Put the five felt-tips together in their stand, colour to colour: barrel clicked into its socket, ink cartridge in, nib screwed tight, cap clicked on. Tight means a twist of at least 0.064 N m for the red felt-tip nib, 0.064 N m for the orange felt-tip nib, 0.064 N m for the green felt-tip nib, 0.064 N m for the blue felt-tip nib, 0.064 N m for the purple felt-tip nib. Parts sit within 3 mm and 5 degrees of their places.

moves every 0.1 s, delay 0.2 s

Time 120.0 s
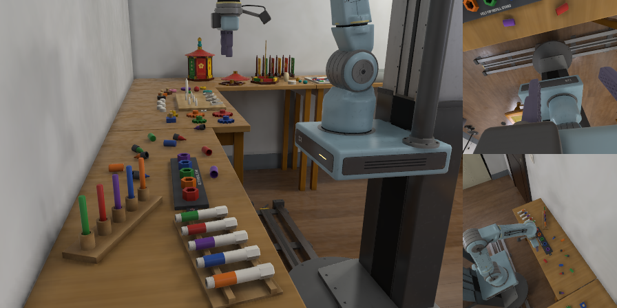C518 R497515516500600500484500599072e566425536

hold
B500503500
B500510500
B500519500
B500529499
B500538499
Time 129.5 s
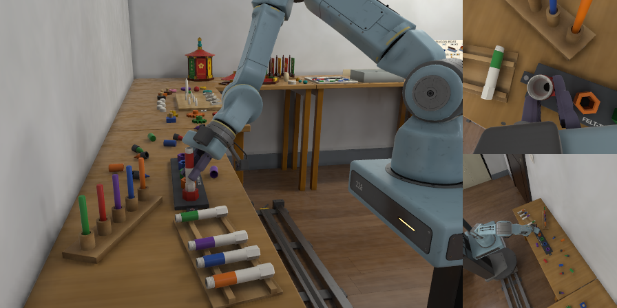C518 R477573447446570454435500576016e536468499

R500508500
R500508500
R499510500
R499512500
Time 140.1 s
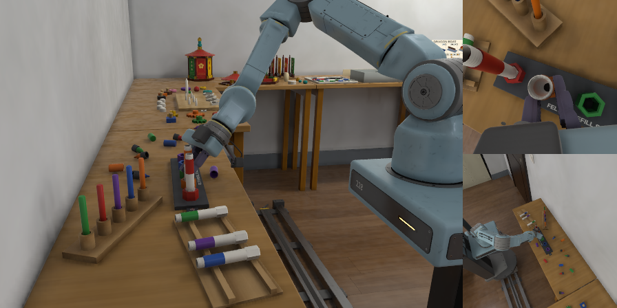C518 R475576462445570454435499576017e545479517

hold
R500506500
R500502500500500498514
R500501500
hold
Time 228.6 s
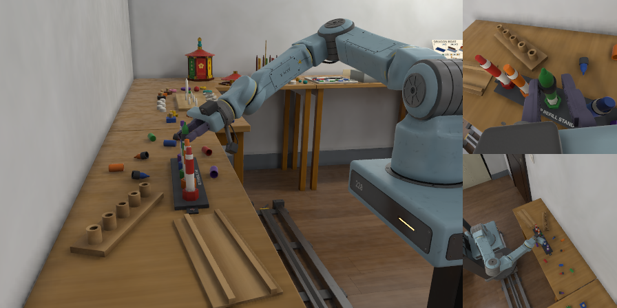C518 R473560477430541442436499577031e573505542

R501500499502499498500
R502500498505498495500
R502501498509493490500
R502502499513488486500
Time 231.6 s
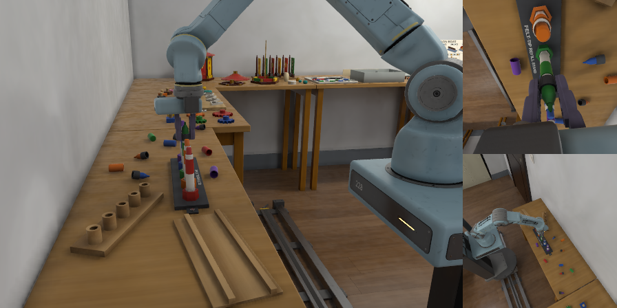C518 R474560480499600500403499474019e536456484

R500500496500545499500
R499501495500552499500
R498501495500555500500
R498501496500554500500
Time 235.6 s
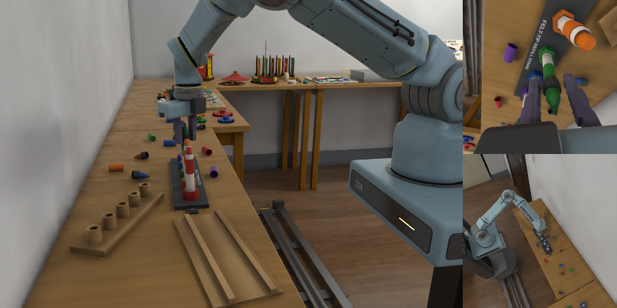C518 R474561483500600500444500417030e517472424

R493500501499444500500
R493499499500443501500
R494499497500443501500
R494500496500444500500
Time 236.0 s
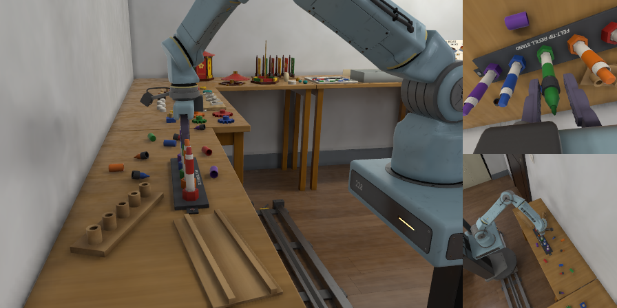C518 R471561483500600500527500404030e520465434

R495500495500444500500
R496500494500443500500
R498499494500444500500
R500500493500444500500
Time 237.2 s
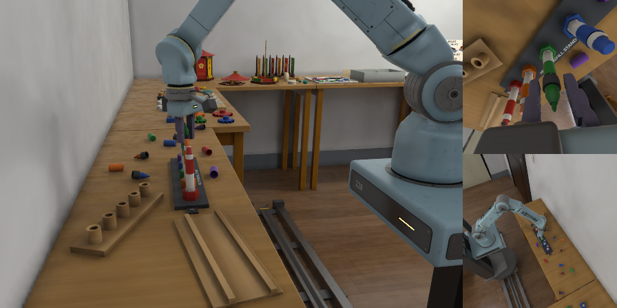C518 R471561477500600500538500592030e528455457

R507500503500443500500
R506499504500443501500
R505499504500444501500
R504500506500443500500
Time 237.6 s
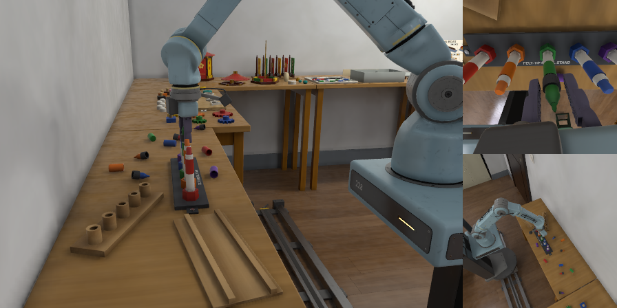C518 R474561477500600500454500589030e532453467

R502500507500442500500
R501500507500444500500
R500500507500443500500
R498500506500450500500
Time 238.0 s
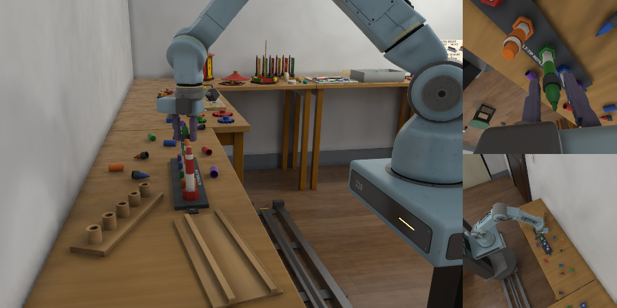C518 R475561479500600500403500524030e535454476

R496500503500464500500
R496500500500480500470
R498501500500492500500
hold
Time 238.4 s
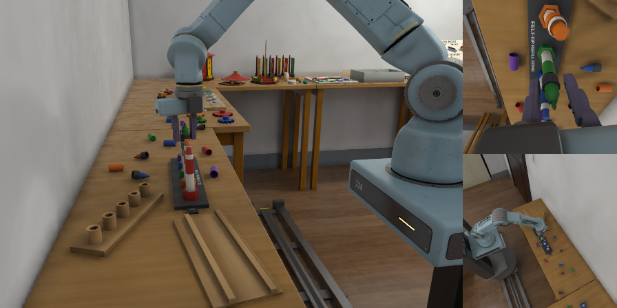C518 R475561481500600500411500454030e536456484

R500500500
hold
hold
hold
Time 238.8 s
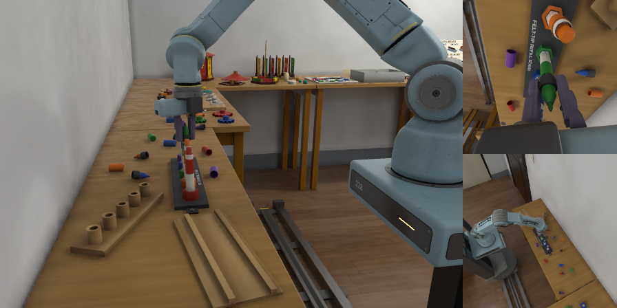C518 R474561481500600500415500447020e536457485

hold
R501500499500513500500
R501501498500528500500
R501501496500541500500
R501501495500551500500
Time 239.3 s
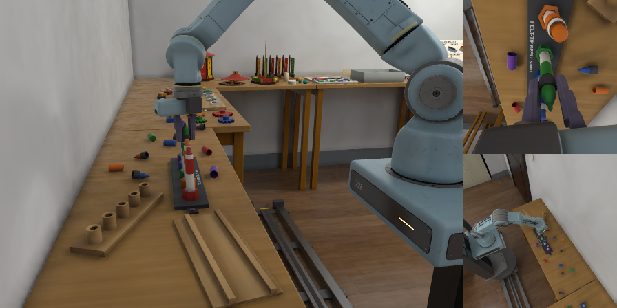C518 R474561481500600500408500460020e536457484

R500501495500555500500
R499501495500556500500
R498501495500558500500
R497502495499557499500
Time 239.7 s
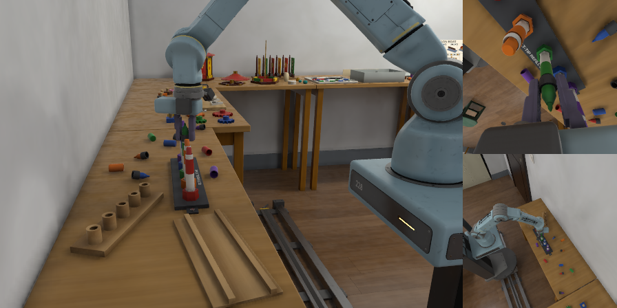C518 R474561479499600500411499545020e534454474

R496502496499557499500
R495502497499558500500
R495502498500557500500
R495502499499559499500
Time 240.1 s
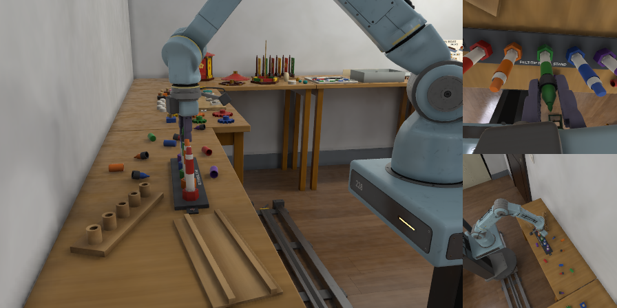C518 R473561478499600500466500594020e531454467

R495502500499559499500
R496502501499557500500
R497502502499558500500
R497502503499558500500
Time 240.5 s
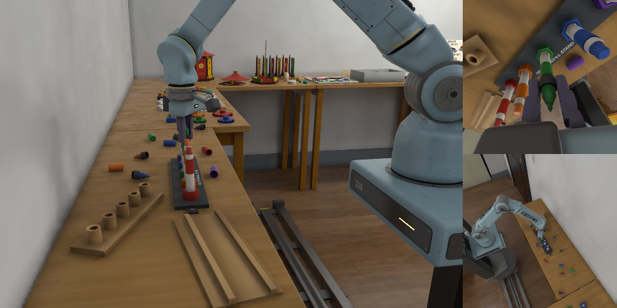C518 R471561478500600501551500586020e528455457

R498502504499559499500
R499503504499557499500
R500503504499558500500
R501503504499558500500
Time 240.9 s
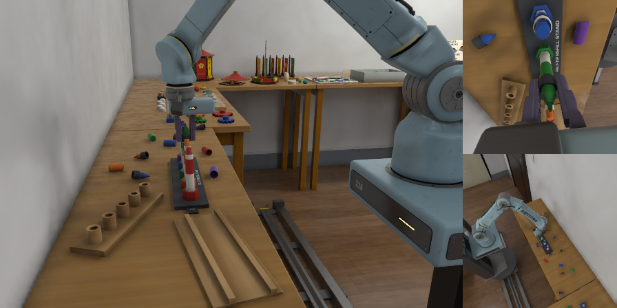C518 R470561480500600501599500516020e525457449

R503503503499558499500
R504503503500558499500
R504503502500557499500
R505503501499558500500
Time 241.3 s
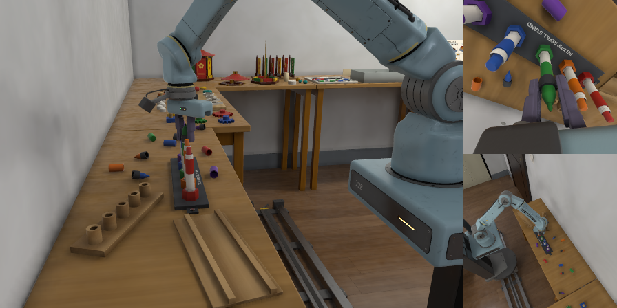C518 R470561482500600500575501434020e522461440

R506504500499559500500
R506504499499558499500
R506504498499558499500
R506504497499558499500
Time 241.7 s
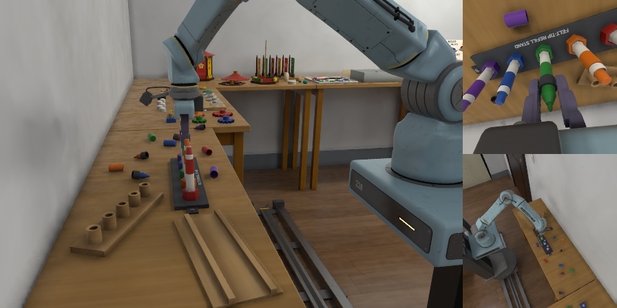C518 R472561482499600501497501400020e519467430

R505504496499559499500
R504504496499556499500
R503504496499541499500
R502504497500524499510e495516489
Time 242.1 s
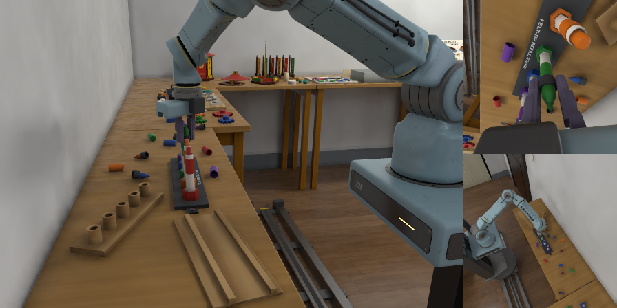C518 R474561481499600500416499446020e515478418

R501504498500511499500e496512493
Re498507498
hold
R501501501499498500500
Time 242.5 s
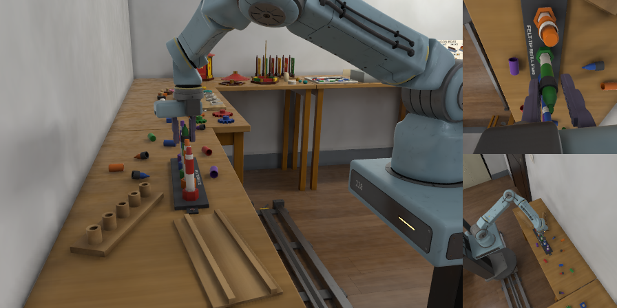C518 R474561480499600501406500467030e514482414

R502500502500486500500
R502499505500472500500
R500499505500458500500
R496499505500448500500
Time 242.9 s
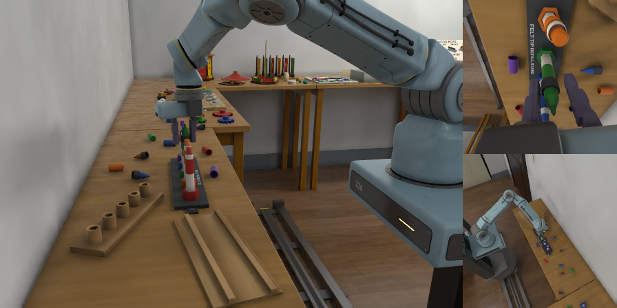C518 R475561481499600500411500454030e515481415

R494500504500444500500
R493500503500444500500
R493499501500444500500
R493499499499444500500
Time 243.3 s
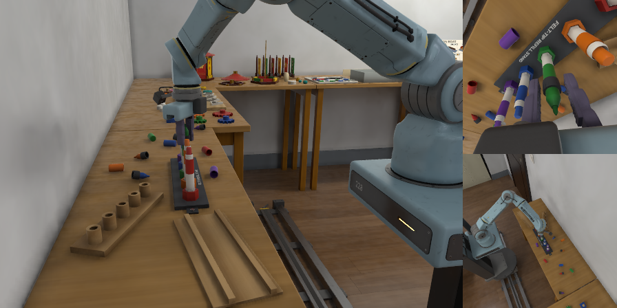C518 R473562483500600500481500402030e517471427

R493500498499442500500
R494500498500443501500
R495499496500443501500
R496499495500444500500
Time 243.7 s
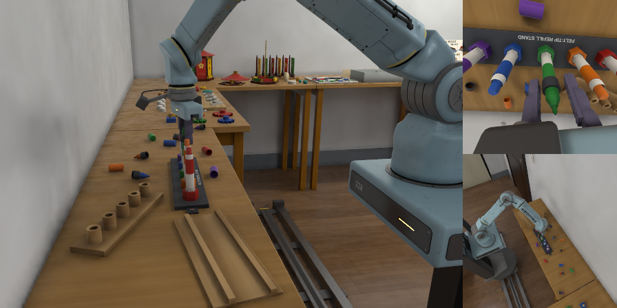C518 R470562483500600500553500415030e519466434

R497500493500444500500
R498500493500443500500
R500500493500444500500
R502500493500443500500
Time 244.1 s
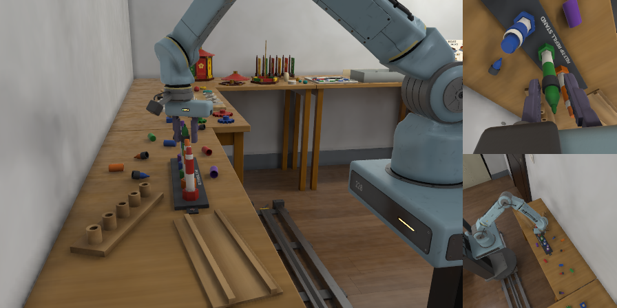C518 R469561480500600500599500486030e522461443

R504500494500443500500
R504499495500442500500
R505499496500443500500
R506500497500444500500
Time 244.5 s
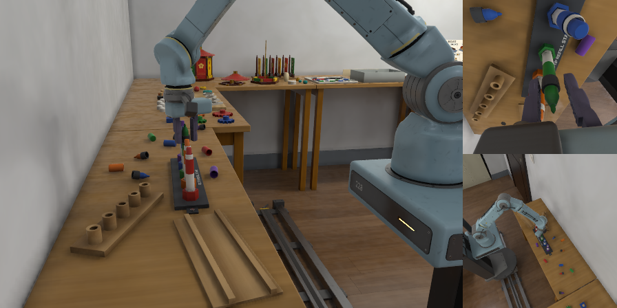C518 R469561477500600500575500566030e525457451

R507500498500443500500
R507500500500442501500
R507500502500442501500
R507500503500444500500
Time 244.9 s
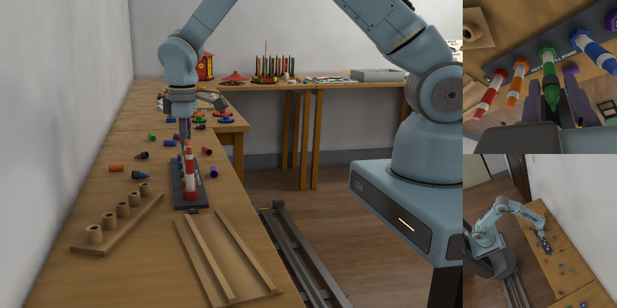C518 R472561476500600500498500600030e529455460

R506500504500443500500
R505500505500443500500
R503500506501443500500
R502500507500443500500
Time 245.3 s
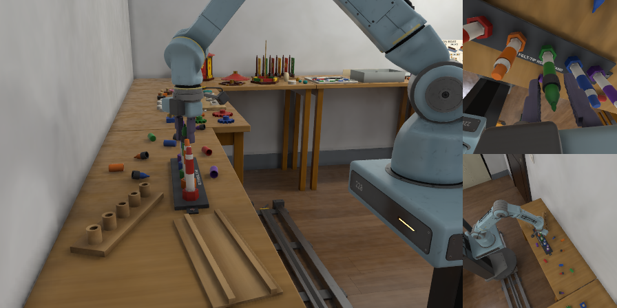C518 R475561478500600500423500563030e533454469

R501500508500442500500
R499500508500444500500
R497499504500456500500
R495500501500471500470
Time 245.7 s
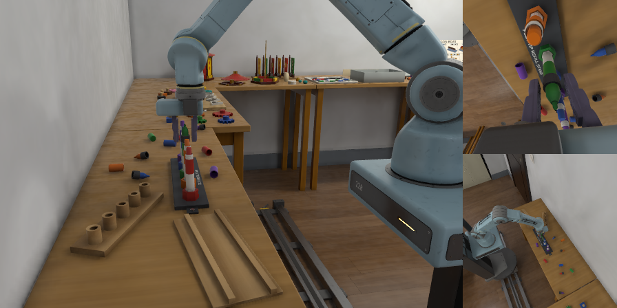C518 R476561480500600500402500482030e535455479

R497500500500485500500
R499500500500495500500
R500500500
hold
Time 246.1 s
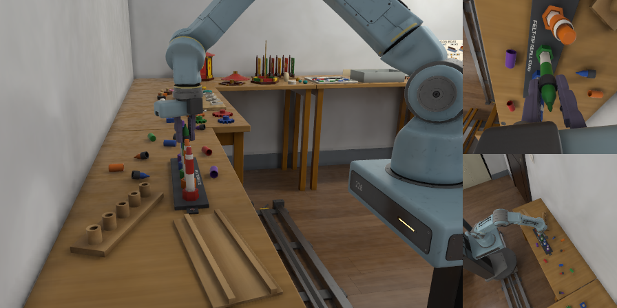C518 R474561481500600500416500446020e536457484

hold
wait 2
R500500499500513500500
R501501498500528500500
R501501496500541500500
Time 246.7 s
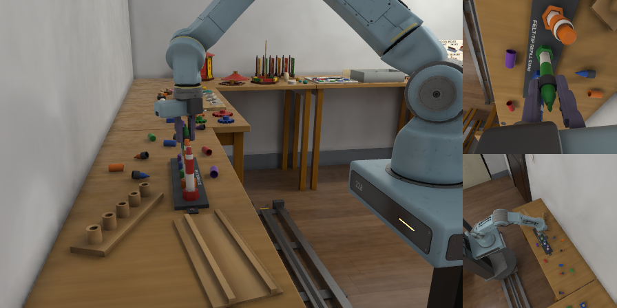C518 R474561481500600500414500448020e536457483

R501501495500550500500
R500501495500554500500
R499501495500557500500
R498501495499557500500
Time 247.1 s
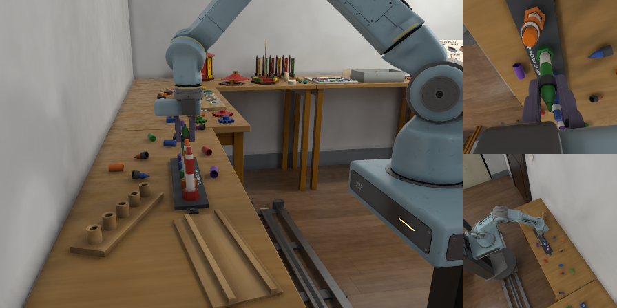C518 R475561480500600500400500501019e535455478

R497501496499556500500
R496501496500555500500
R496501497500556499500
R495501498499556499500
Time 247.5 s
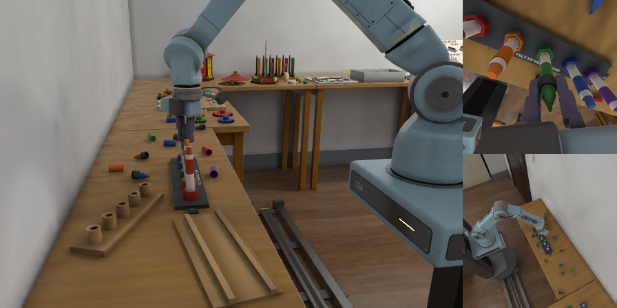C518 R474561478499600500436500576019e532454469

R495502499499556500500
R495502500500555500500
R496502501499556499500
R496502502499556500500
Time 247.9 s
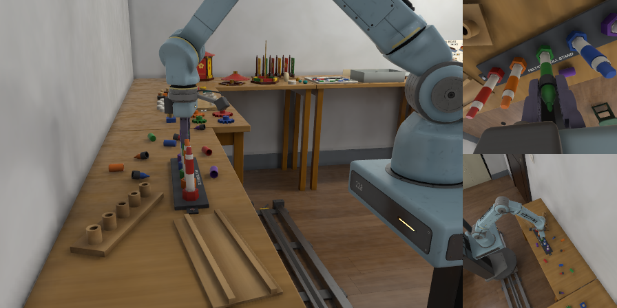C518 R472561478499600500515500599020e529455460

R497502503499556500500
R498502503499556500500
R499502504499556499500
R500502504499556499500
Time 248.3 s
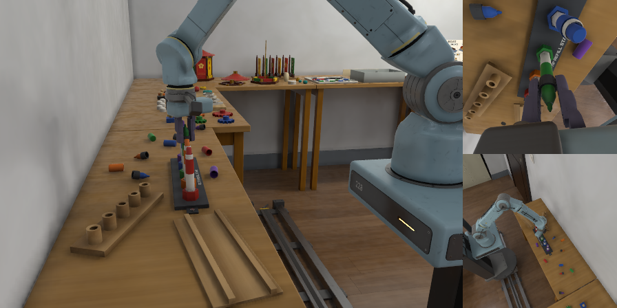C518 R470561479499600500584500554019e526457451

R501502504500556500500
R502502504500556499500
R503503504499556499500
R504503503499557499500
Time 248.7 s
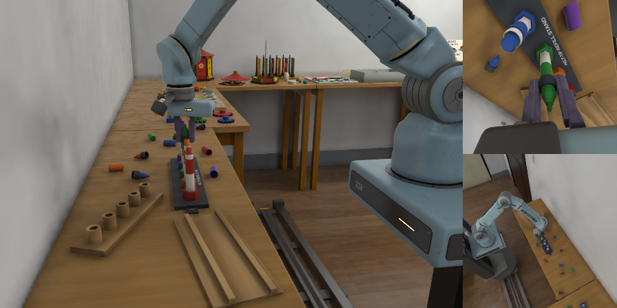C518 R470561481499600501596501472019e523460442

R505503502499556499500
R506503501500557499500
R506503500500554499500
R506503499499552499500
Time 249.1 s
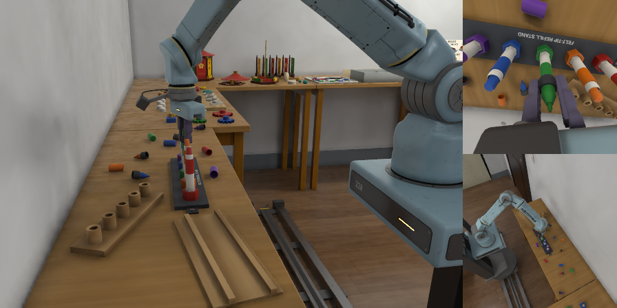C518 R471561482499600500533501406019e519467431

R505503499499546499500
R504503498500539499500
R504503498500532499500
R503503498499525499500
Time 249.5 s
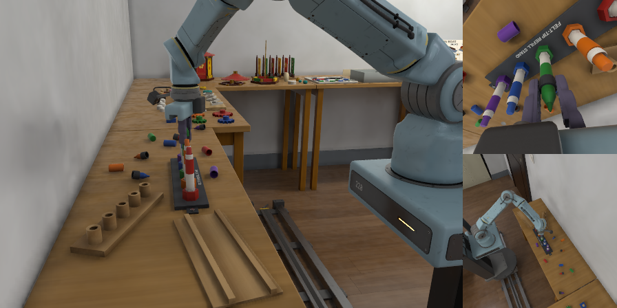C518 R473561482499600500467500406019e517472425

R503503498499520499500
R502503498499515499500
R502503498499511499500
hold
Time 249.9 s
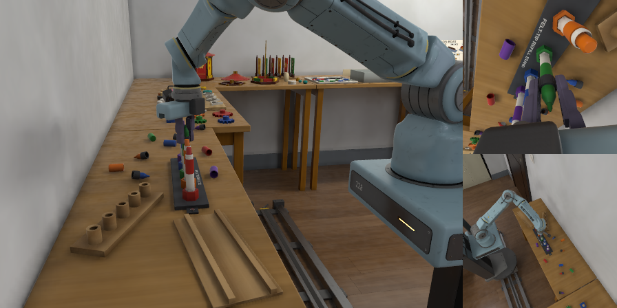C518 R473561482499600501432500426019e516476420

hold
hold
R501502501499496499500
R501501502499493500500
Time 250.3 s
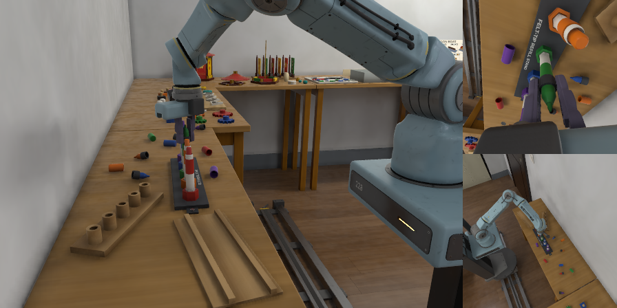C518 R474561482499600501425500433019e515477419

R501501502500494500500
R501501501500497499513
hold
hold
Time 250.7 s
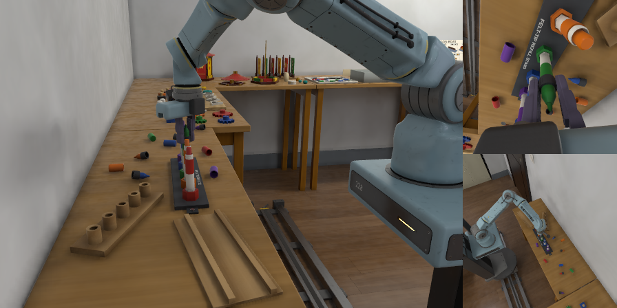C518 R474561482499600500430499429019e516476420

R500500500
R500499501
R501494502
R502487502
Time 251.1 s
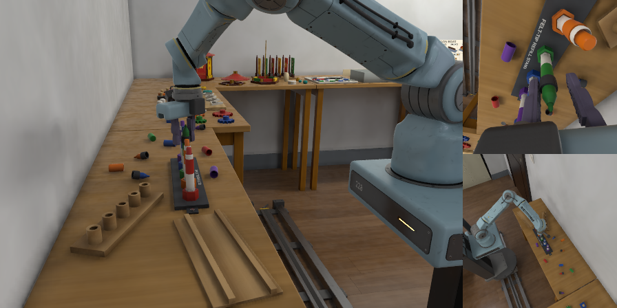C518 R474561482500600500430500428033e515476420

R501479501
R497475501501498501500
R487478503502492503500
R475484505504485505500
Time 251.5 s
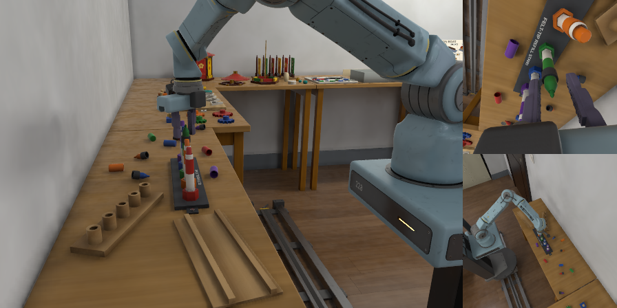C518 R474556483500600500430500428033e517473421

R462491508505476509500
R454497508506468512500
R451507508505464515500
R454519506504464516500
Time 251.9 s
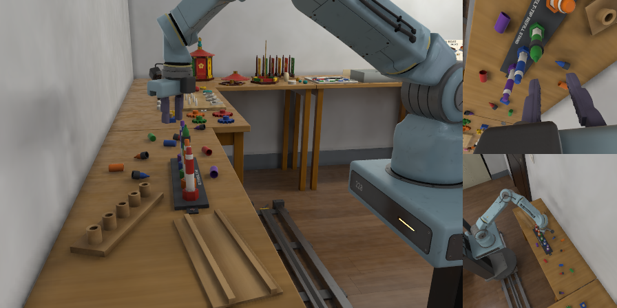C518 R464549485492600504448499415033e518471424

R466531505502465515500
R477538502500466515500
R485541501498468514500
R491539499496472513500
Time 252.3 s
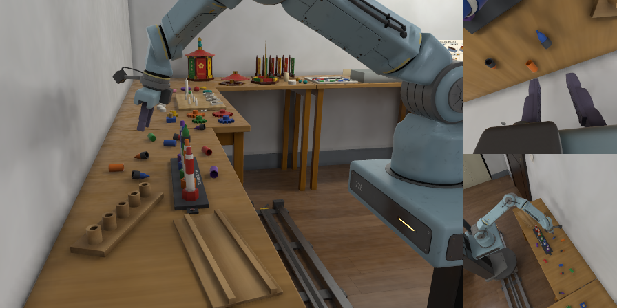C518 R446556488469595500499500400033e514473436

R495533498497480509500
R498522500498490505500
R500512498499496502500
hold
